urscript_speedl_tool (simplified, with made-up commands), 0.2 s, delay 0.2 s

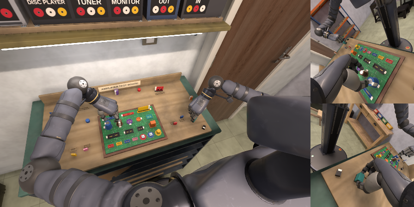R 296 679 452, 0 100 0, -69 0 -73, 12, tips 15 28 124, 15 66 125, 7 45 63, -10 42 56, -22 42 51. L -150 632 380, 0 100 0, -99 0 11, 20, tips 15 -23 124, 15 -71 125, 6 -44 74, -10 -41 65, -21 -39 59. Camera 739, 8 78 62, 99 -11 0

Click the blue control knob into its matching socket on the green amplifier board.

right: speedl(in_tool([-0.150, 0.150, -0.041, 0.00, 0.00, 0.38]), a=5)
right: rq_move(255)
right: set_thumb([0.000, 0.000, 0.000])
right: set_index([0.000, 0.000, 0.000])
right: set_middle([0.000, 0.000, 0.000])
right: set_ring([0.000, 0.000, 0.000])
right: set_little([0.000, 0.000, 0.000])
left: speedl(in_tool([-0.040, 0.207, -0.006, -0.01, -0.02, -0.42]), a=5)
left: rq_move(213)
left: set_thumb([0.000, 0.000, 0.000])
left: set_index([-0.002, -0.004, 0.005])
left: set_middle([0.000, 0.000, 0.000])
left: set_ring([0.000, 0.000, 0.000])
left: set_little([0.000, 0.000, 0.000])
